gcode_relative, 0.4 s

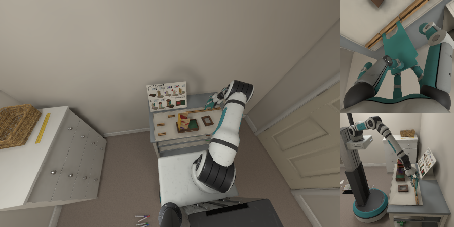R 701 -366 179, 41 0 -91, 91 1 41, 34, tips 0 14 131, 76 -25 146, 17 25 150, -17 25 150, -76 -24 147. Base. Camera 15 174 1050, 57 -9 -82, -15 -99 0

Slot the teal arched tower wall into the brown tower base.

G91 G1 X-0.1 Y-0.2 Z18.5 A0.0 B0.0 C0.0 S18.5
M100 (middle) 1.0 -0.1 0.0
M100 (ring) -1.2 1.3 0.5
